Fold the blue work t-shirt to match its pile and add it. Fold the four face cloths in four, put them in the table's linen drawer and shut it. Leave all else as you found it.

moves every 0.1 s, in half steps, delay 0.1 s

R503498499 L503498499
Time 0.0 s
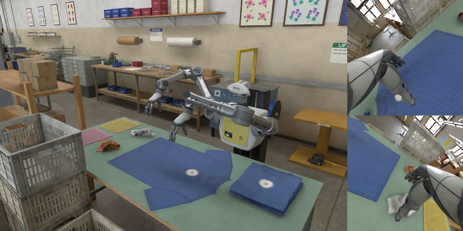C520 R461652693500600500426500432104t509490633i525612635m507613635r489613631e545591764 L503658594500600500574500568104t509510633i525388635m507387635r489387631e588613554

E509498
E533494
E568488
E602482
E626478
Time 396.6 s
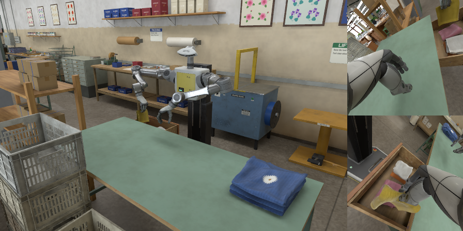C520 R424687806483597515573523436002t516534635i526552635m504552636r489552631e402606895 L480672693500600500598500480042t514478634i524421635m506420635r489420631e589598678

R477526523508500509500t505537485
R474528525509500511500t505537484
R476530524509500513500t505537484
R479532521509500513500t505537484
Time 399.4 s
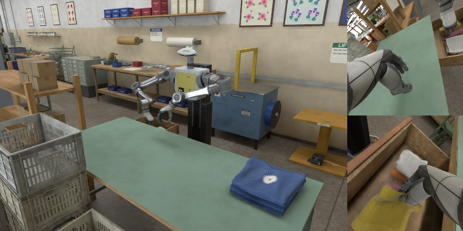C520 R437723795476595522571533437002t516534635i526552635m504552636r489552631e403647878 L480672693500600500598500480042t514478634i524421635m506420635r489420631e589598678

Rt505537485
Rt505537485
Rt505537485
Rt505537485
Rt505537485
Rt504535486i495485493m501491495r500501500
R503498500501500502500t502521492i498499498m502501498r500508501
R506496498t499500498i501517502m502517500r500518501
R509494495503500503500t498489499i501522500m501519500r500522501
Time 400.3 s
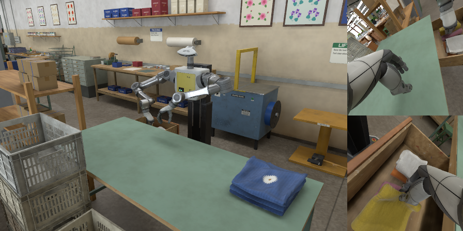C520 R437723795476595522571533438002t516534635i524553635m505553636r489552631e403647878 L480672693500600500598500480042t514478634i524421635m506420635r489420631e589598678

R510494494504500505500t498485500i499520499m500515499r500514499
R512494492t498488500i499513498m500512499r500509499
R510492494501500504500t499496500i500504500m500507500r500505499
R510490494t500501500m500503500
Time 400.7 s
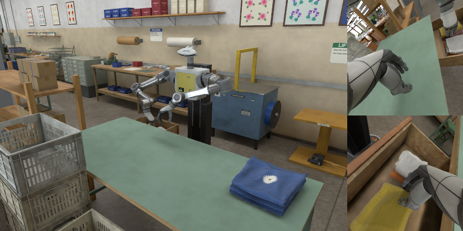C520 R439722794473593524570536438037t514523634i525578635m506575635r489575631e403649875 L480672693500600500598500480042t514478634i524421635m506420635r489420631e589598678

R510490494501500502500i500498500
R509488492t500501500
R509488492
R507490496
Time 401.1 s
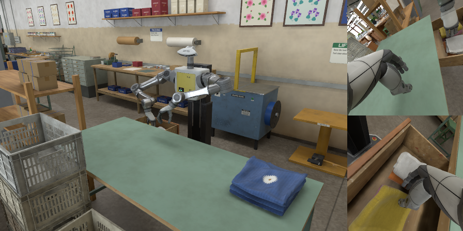C520 R440720792472593525570537439038t514524634i525577635m506578635r489578631e403650873 L480672693500600500598500480042t514478634i524421635m506420635r489420631e589598678

R506494500
hold
hold
hold
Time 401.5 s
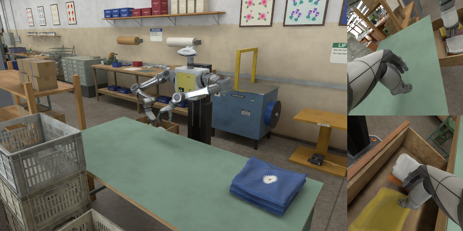C520 R441719791472593525570537439038t514524634i525577635m506578635r489578631e403650872 L480672693500600500598500480042t514478634i524421635m506420635r489420631e589598678

R500492500e499492493 L501492502e494492500
R501478502e499478493 L501478502e494478500
R501462502e498464494 L501460502e496464498
R501450502e498458494 L501450502e497458500
R501452502e499458496 L501452502e497460500
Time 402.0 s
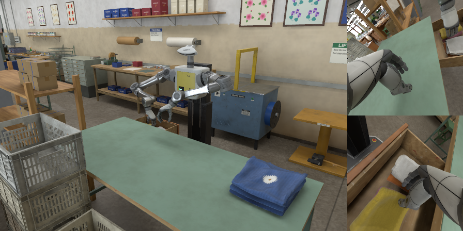C520 R441715791472593525570537439038t514524634i525577635m506578635r489578631e402646871 L480668693500600500598500480042t514478634i524421635m506420635r489420631e589594678

R501458502e500460494 L501458502e496462498
R500460500e500460494 L501460502e496460498
R500458500e500460494 L501458502e496460498
R501458502e500460497 L501458502e496460498
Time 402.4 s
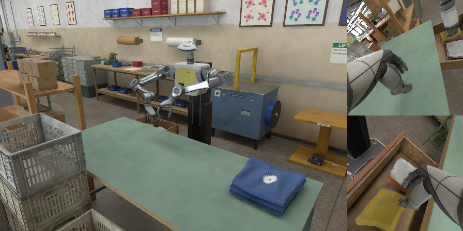C520 R441706791472593525570537439038t514524634i525577635m506578635r489578631e402637871 L480659693500600500598500480042t514478634i524421635m506420635r489420631e589585678

R501460502e502462496 L503460503e496462498
R501468502e503466497 L503468503e494466500
Re505480496 L501482502e493480498
hold
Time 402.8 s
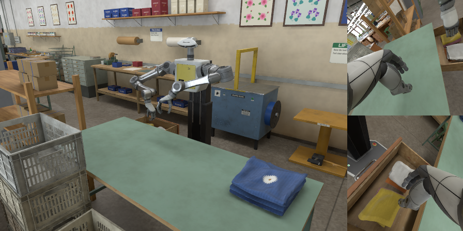C520 R441698791472593525570537439038t514524634i525577635m506578635r489578631e402629871 L480651693500600500598500480042t514478634i524421635m506420635r489420631e589577678

hold
hold
hold
R498496504t500501500m500499500r500499500
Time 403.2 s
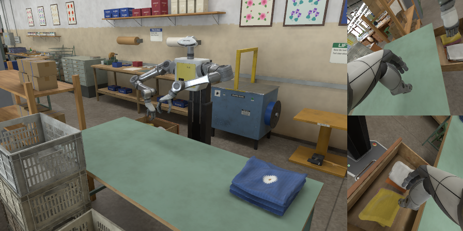C520 R441698791472593525570537439038t514524634i525577635m506578635r489578631e403628871 L480651693500600500598500480042t514478634i524421635m506420635r489420631e589576678

R495494507499504498500t501504500i500496500m500496500r500495500
R492492512496510495500m500496500
R486490517493514492500t501504500i500496500m500496500r500495500
R480486523489518491500t501503500i500496500m500496500r500496500
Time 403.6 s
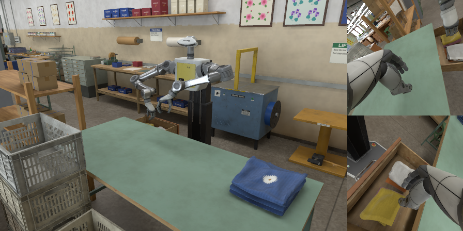C520 R441697792473593525569536437033t515526634i525575635m506575635r489575631e403627874 L480651693500600500598500480042t514478634i524421635m506420635r489420631e589576678

R477486528488522489500t500503500i500496500m500496500r500496500
R474486534485526489500t500503500i500496500m500496500r500496500
R474488534484530488500t501503500i500496500m500496500r500496500
R474490534482530489500t501503500i500496500m500496500r500495500
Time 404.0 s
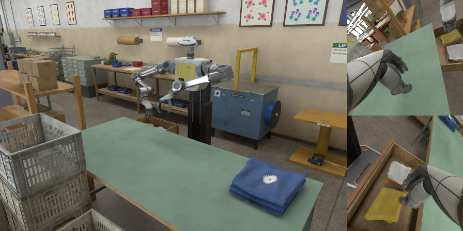C520 R436695797484597520560525424023t515530634i525570635m506570635r489569631e404620887 L480651693500600500598500480042t514478634i524421635m506420635r489420631e589576678

R475494532481530490500t501503500i500496500m500496500r500495500
R477496531481530490500t501503500i500496500m500496500r500495500
R477498531482530492500t501503500i500496500m500495500
R478498530481530493500t501504500i500496500
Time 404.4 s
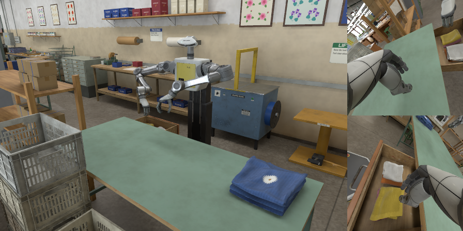C520 R431693803496599509543510410014t516534634i525565635m506565635r489563631e409611902 L480651693500600500598500480042t514478634i524421635m506420635r489420631e589576678

R481500530479530494500
R484500530480530496500t501503500
R485500529480530496500t500501500
R490500528479530497500t500508498i499495499m500497499
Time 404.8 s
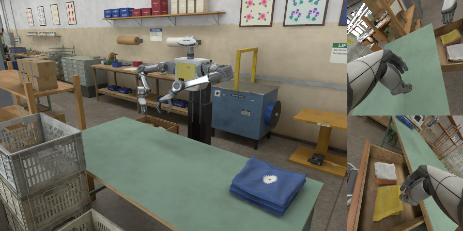C520 R427693809501600496523496403007t517538634i525561635m506561635r489562631e417607914 L480651693500600500598500480042t514478634i524421635m506420635r489420631e589576677

R494500527477530498500t500501500i500500501m501500500
R497502527477530501500t500503499i500498499m500499499
R500502527477530501500t500508497i500496498m500498499
R504502529477530501500t500499501i500502500m500501501
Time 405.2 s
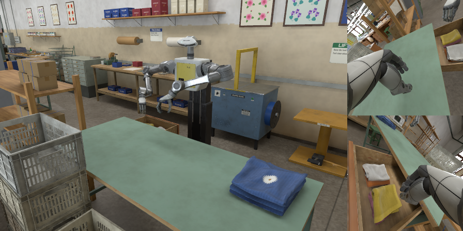C520 R425693813501598480503480402002t517542633i524559635m507560635r489561631e432614927 L480651693500600500598500480042t514478634i524421635m506420635r489420631e589576678

R508504530477530504500
R512504532477530504500
R513506534478530506500
R518506532477530507500
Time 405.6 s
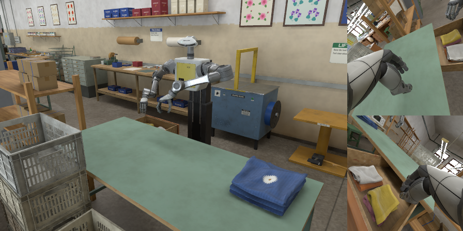C520 R426694819494594465483465408003t517541634i524560635m507561635r489561631e458627937 L480651693500600500598500480042t514478634i524421635m506420635r489420631e589576677

R520506533475528508500
R526506533475526511500
R530508535475524511500
R539512535474524512500
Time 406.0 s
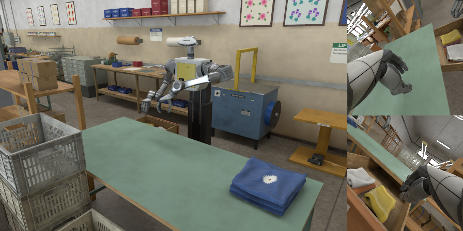C520 R429694825481586452469449420004t517541634i524561635m507561636r489561631e489637939 L480651693500600500598500480042t514478634i524421635m506420635r489420631e589576677

R544514538473524515500
R550518542473524515500
R551520543473522515500
R551526540475518517500
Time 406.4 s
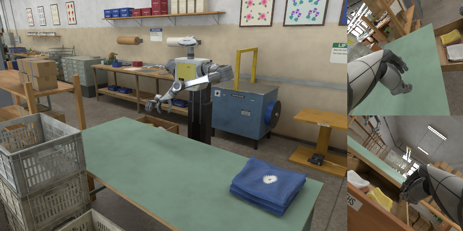C520 R437697832464573442462432437004t517541634i524561635m507561636r489561631e517640933 L480651693500600500598500480042t514478634i524421635m506420635r489420631e588576677

R551532538478516517500
R554546538479512516500
R554560538479510516500
R548574527482508513500
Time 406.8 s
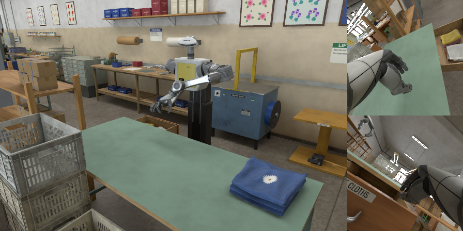C520 R447702840449558436465418454004t517541634i524561635m507561636r489561631e531640926 L480651693500600500598500480042t514478634i524421635m506420635r489420631e588576677

R536580517484506512500
R520580504489502509500
R505574496492500507500
R496562490
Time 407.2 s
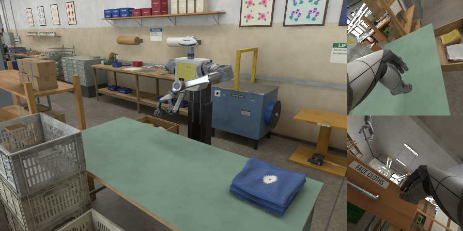C520 R455717844441545433471411466004t517541634i524561635m507561636r489561631e530650919 L480651693500600500598500480042t514478634i524421635m506420635r489420631e588576677

R494548490498498501500
R495532491498500501500
R496522495
R499510498
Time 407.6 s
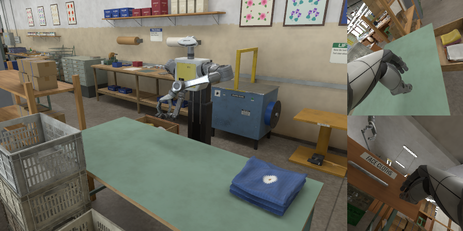C520 R454727842440542432473409468004t517541634i524561635m507561636r489561631e525658913 L480651693500600500598500480042t514478634i524421635m506420635r489420631e588576677

hold
hold
hold
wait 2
R498500501
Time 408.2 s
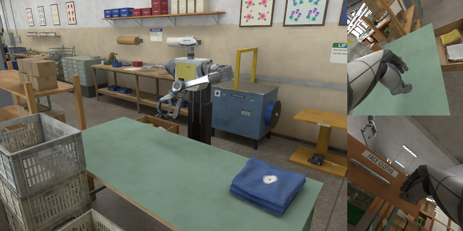C520 R453729842440542432473409468004t517541634i524561635m507561636r489561631e524659912 L480651693500600500598500480042t514478634i524421635m506420635r489420631e588576677

hold
R500500503
R500500503
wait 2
R497500497
R493500492
R488502486
R484502482
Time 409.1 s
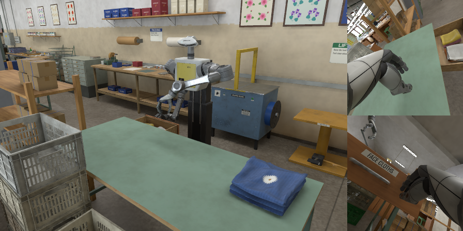C520 R453729841440542432473409468004t517541634i524561635m507561636r489561631e524659912 L480651693500600500598500480042t514478634i524421635m506420635r489420631e588576677

R484502479
R484502479
R487502482
R488502486
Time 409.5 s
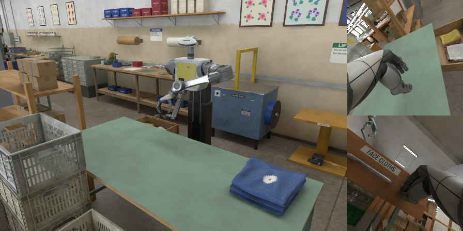C520 R449730837440542432473409468003t517541634i524559635m507560635r489561631e522662910 L480651693500600500598500480042t514478634i524421635m506420635r489420631e588576677

R488502486i501504502
R487504485m500504502
R484504482i502507502
R480502477i502508503m500505503 L498500501
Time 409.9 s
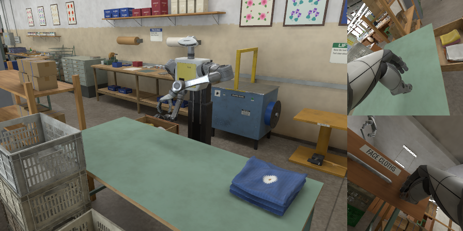C520 R449729836440542432473409468000t517541634i524556634m506558634r489561631e522662909 L480650693500600500598500480042t514478634i524421635m506420635r489420631e588576677

R475502471i502509503
R471502467i502509503m500506503
R467502462499498498500i502510503m500506503
R466500461i502511503m501507503
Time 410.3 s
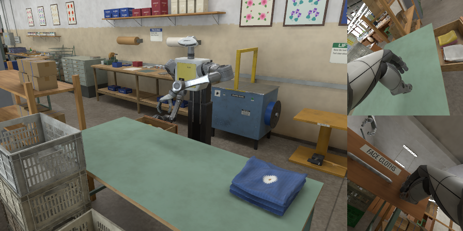C520 R445730832440542432473409468001t517540634i524557634m506558634r489561631e520664907 L480651693500600500598500480042t514478634i524421635m506420635r489420631e588576677

R463500458
R463500458i502512504m501507503
R466500458
R466498458i502512504m500507503e468516488
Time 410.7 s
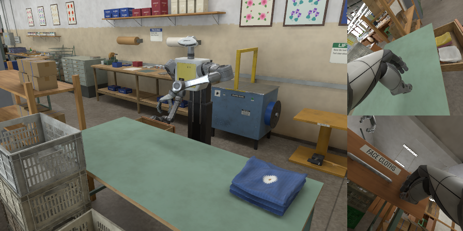C520 R439730825441542432472409468002t517540634i525558634m507560635r489561631e516667904 L480651693500600500598500480042t514478634i524421635m506420635r489420631e588576677

R466498458e461514494
R466498458i503513503e464516489
R466498458e473518481
R466498458e476518476
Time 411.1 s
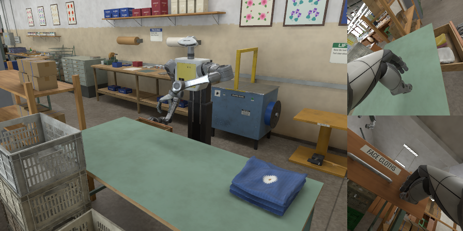C520 R433730818441542431472409468003t517541634i524558635m506561635r489561631e511670902 L480651693500600500598500480042t514478634i524421635m506420635r489420631e588576677

R466498458i503513503e476518476
R466498458i503514503
R466498458
R466498458500500500500
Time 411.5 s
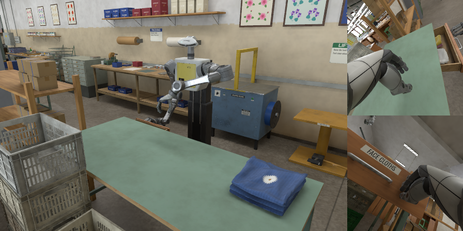C520 R427730812441542432472409468004t517541634i525559635m506561635r489561631e507673898 L480651693500600500598500480042t514478634i524421635m506420635r489420631e588576677

R466498458m501505503
R467498459
R466498458i502513504
R466498458i502513504
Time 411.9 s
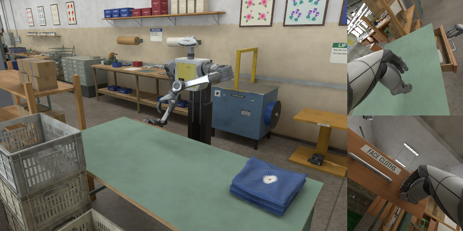C520 R421730805440542432472409468004t517541634i525560635m507561636r489561631e503676893 L480651693500600500598500480042t514478634i524421635m506420635r489420631e588576677

R467498459m500504502
R471498464
R475498469m500503501
R479498473
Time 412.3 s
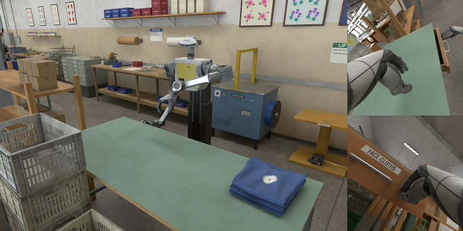C520 R416731798440542432472409468005t517541634i525561636m507562637r489561631e499679888 L480651693500600500598500480042t514478634i524421635m506420635r489420631e588576677

R484498479m500502500
R488498484i503513502
Rm500501500
hold
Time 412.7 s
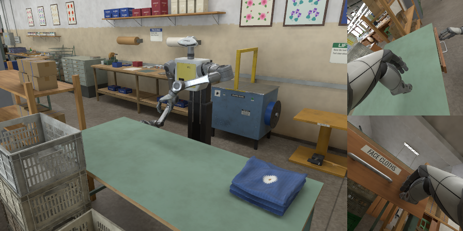C520 R413731795440542432472409468005t517540634i525560636m507562636r489561631e497679886 L480651693500600500598500480042t514478634i524421635m506420635r489420631e588576677

Rm500501501
hold
Rm500501501
R494498490m500501501
R491498487
R490498485m500501501
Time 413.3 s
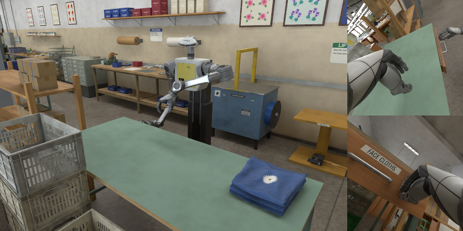C520 R413730795440542432472409468004t517540634i525560635m506561635r489561631e497680886 L480651693500600500598500480042t514478634i524421635m506420635r489420631e588576677

R488500484
R488498484i503514504
R488498484m500501500
R490498485
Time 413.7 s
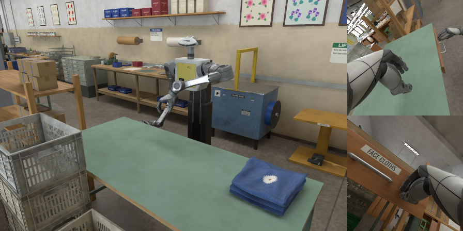C520 R412731794440542432472409468004t517540634i525561635m506561636r489561631e495680885 L480651693500600500598500480042t514478634i524421635m506420635r489420631e588576677

R490498485
R490498485m500499500
R488498484
R488500484
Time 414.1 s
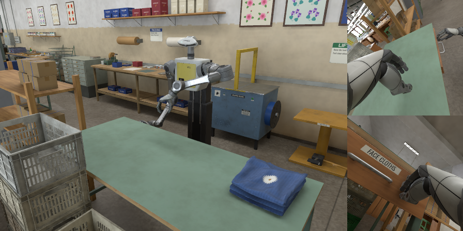C520 R410730792441542432472409468004t517540634i525560635m506561636r489561631e494680884 L480651693500600500598500480042t514478634i524421635m506420635r489420631e588576677

R488500484
R490498485
R490498485
R490498485
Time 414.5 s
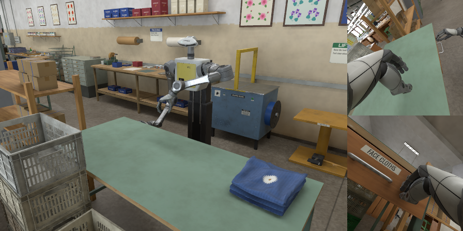C520 R409730791441542432472409468004t517540634i525560635m506561636r489561631e493681882 L480651693500600500598500480042t514478634i524421635m506420635r489420631e588576677

R488500484
R488500484i502515504
R488500484
R487500482i503517504
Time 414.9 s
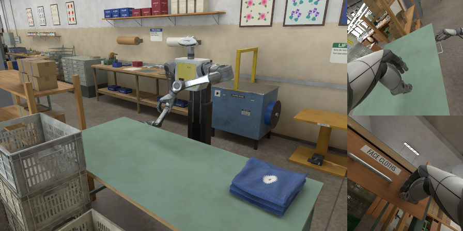C520 R408730789440542431472409468002t517540634i524558635m506560635r489561631e492681881 L480650693500600499598500480042t514478634i524421635m506420635r489420631e588576677

R500502500m500501500
Ri504519504m500502500
R499500498i503518503
hold
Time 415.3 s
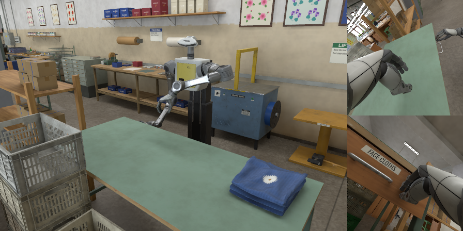C520 R409731790441542432472409468005t517540634i525562636m506561635r489561631e493681882 L480651693500600500598500480042t514478634i524421635m506420635r489420631e588576677

Ri503515502
Ri503514503
R499496496
R503496500 L503498503
R507496505i502513503 L507498505
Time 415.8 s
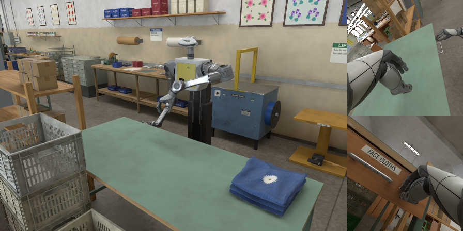C520 R409731790441542432472409468005t517541634i525562636m506561635r489561631e493681882 L480651693500600500598500480042t514478634i524421635m506420635r489420631e589576677

R513496512500500500500i502511502 L509498508500498500500
R521494521i501507501 L514498509500496500500
R529492533502500499500i500498500 L518498511500496500500
R529492533i498489498 L516496512500496500500
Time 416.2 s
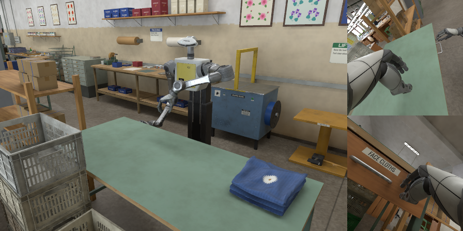C520 R410730792441543432472410468011t517540634i527573638m506561635r489561631e495680884 L481651694500600500598500481042t514478634i524421635m506420635r489420631e590576678

R517494520i498488497 L511496509
hold
hold
R498500501
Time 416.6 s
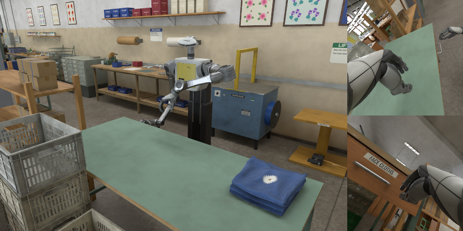C520 R415729796441543432472410467005t517540634i525562636m506561635r489561631e499679888 L484650695500600500599500483042t514478634i524421635m506420635r489420631e593577678

hold
L501498504
R501498504
L500500506
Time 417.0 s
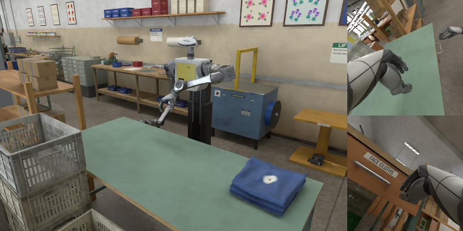C520 R415729796441543432472410467004t517540634i525561635m506561635r489561631e499679888 L484650695500600500599500483042t514478634i524421635m506420635r489420631e592577678

hold
L500498503
hold
R503498503t500498500i500502500m500502500r500502500 L501498502t500502500i500498500m500498500r500498500
R512494514t499494500i500505500m500505500r500505500 L508498506500498500500t499505500i500494500m500495500r500495500
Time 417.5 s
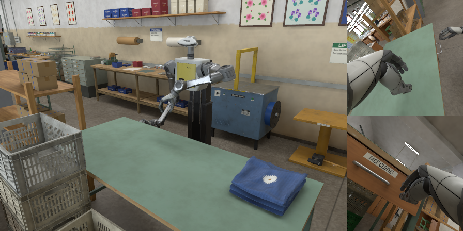C520 R415729797441543432472410467004t517540634i525561635m506561635r489562631e499679888 L483650695500600500599500483042t514478634i524420635m506420635r489420631e592577678

R525490529502500499500t499491500i500508500m500508500r500509500 L518498511500496500500t499508500i500491500m500492500r500491500
R533486538503500497500t498490500i500510500m500510500r500510500 L523496514500496500500t498510500i500490500m500490500r500490500
R533482538t498489500i500511500m500511500r500510500 L525496513500496500500t498511500i500490500m500489500r500489500
R530480538502500499500t498489500i500511500m500511500r500511500 L522498513500494500500t498511500i500490500m500489500r500489500
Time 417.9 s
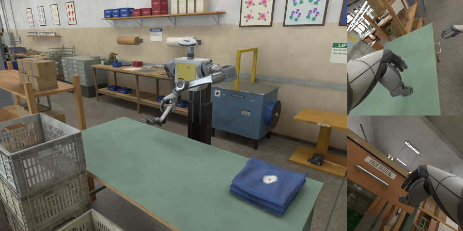C520 R420727802441545433470411466025t515530634i525571635m506571635r489572631e504676892 L487650697500600500599500486062t512488634i524410635m507410635r489409632e595577679

R529478536503500497500t498489499i500511500m500511500r500511500 L522498513500494500500t498511500i500489500m500489500r500489500
R529476536505500496500t498489499i500511500m500511500r500511500 L522498513500494500500t498511500i500489500m500489500r500490500
R530472535505500496500t498489500i500511500m500511500r500511500 L523496512500494500500t498511500i500491500m500490500r500490500
R532470536503500497500t498489500i500511500m500510500r500511500 L525498513500494500500t499510499i500494500m500490500r500491500
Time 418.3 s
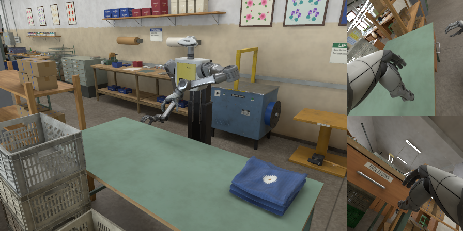C520 R426723809442548434468413463053t513516634i525585635m506586635r489586631e511671900 L491650699500600500599500490091t510503634i525395635m507395636r489395632e600577680

R530468535503500497500t498489500i500510500m500510500r500511500 L523498512r500493500
R523472530503500497500t498490500i500510500m500511500r500510500 L520498511500496500500i500496500
R517476522503500497500t498490500i500510500m500511500r500510500 L518498508500496500500
R512482516503500497500t498490500i500511500m500511500r500510500 L514500507
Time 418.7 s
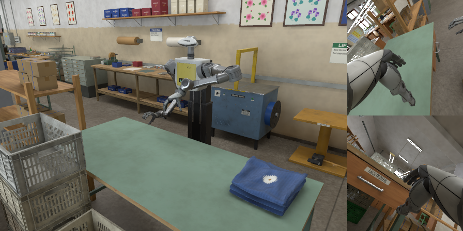C520 R431717815443551435466414461077t511504634i525598635m506598635r489599631e518665906 L495650701500600500600500493104t509510633i525390635m507387636r488387632e604578681

R509488511t498490499i500511500m500510500r500509500 L507500505500498500500
Rt499492499i500506500m500508500r500508500
Ri500503499
hold
